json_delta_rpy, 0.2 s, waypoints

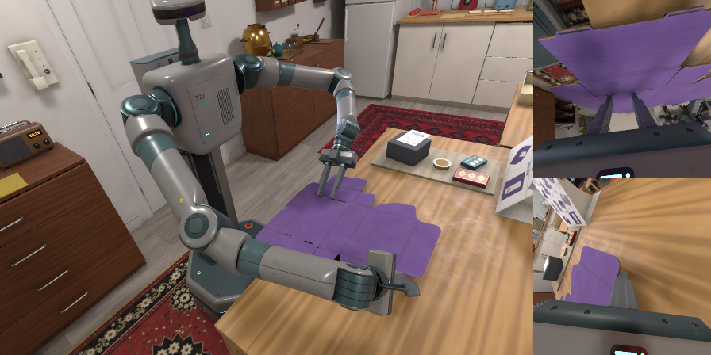R 832 -91 825, 21 75 -63, 23 -67 -71, 0. L 506 108 820, 9 -80 -60, 99 -1 15, 42. Base. Camera 897 -593 1488, -56 59 -58, 78 61 -13

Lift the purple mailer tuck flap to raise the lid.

{"right": {"position": {"x": -1.4, "y": 0.3, "z": 20.7}, "rotation": {"roll": 0.1, "pitch": 0.0, "yaw": 0.0}}, "left": {"position": {"x": 2.4, "y": 0.7, "z": -11.1}, "rotation": {"roll": 0.8, "pitch": 8.5, "yaw": 0.0}}, "base": {"forward": 0.0, "left": 0.1, "turn_left": 0.0}}
